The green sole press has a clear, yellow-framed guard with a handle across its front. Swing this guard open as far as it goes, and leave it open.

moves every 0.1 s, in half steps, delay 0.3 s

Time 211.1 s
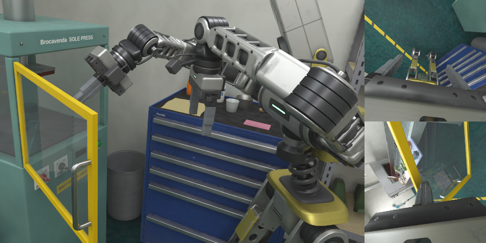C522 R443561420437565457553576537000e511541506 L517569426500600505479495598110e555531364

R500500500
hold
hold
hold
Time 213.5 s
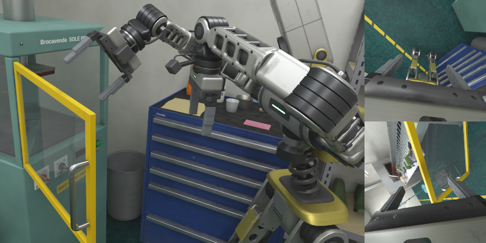C522 R448549424437564456553577537110e513535510 L517569426500600505479495598110e555531364

done
